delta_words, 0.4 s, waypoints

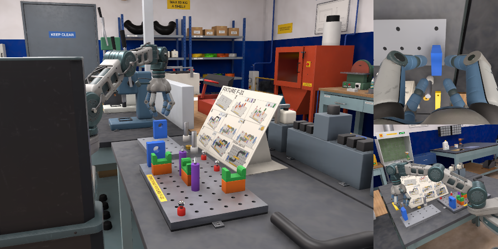R -129 255 1416, 0 100 -1, 43 1 90, 53, tips 0 -36 157, 36 0 158, 0 36 157, -36 0 157. Base. Camera 401, 0 22 98, 100 1 0

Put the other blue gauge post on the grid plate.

R right 1 down 15 away 2 ccw 1t500500500i501500499m500500500r500500500 B500500500
